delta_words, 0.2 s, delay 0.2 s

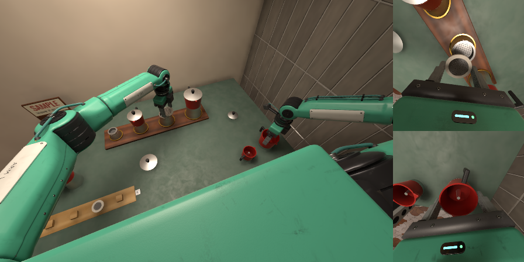R 374 648 412, -1 100 0, 70 1 72, 87. L -157 589 541, 0 100 0, 34 0 94, 64. Base. Camera 719, 0 82 57, 100 0 0

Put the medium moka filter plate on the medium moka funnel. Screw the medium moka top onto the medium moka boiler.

R right 0 tipaway 0 close 10 L right 2 up 1 away 7 tipaway 1 close 10 B500500500
